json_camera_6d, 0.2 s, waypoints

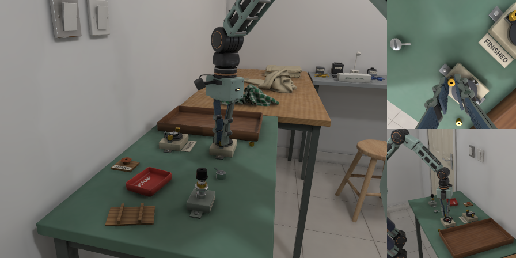R 85 24 907, -2 94 33, -66 -26 70, 15. Camera 388, 1 -94 -34
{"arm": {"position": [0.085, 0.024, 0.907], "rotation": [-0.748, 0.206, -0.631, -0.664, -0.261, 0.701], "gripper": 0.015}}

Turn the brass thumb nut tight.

{"arm": {"position": [0.085, 0.024, 0.907], "rotation": [-0.970, 0.070, -0.233, -0.243, -0.322, 0.915], "gripper": 0.008}}
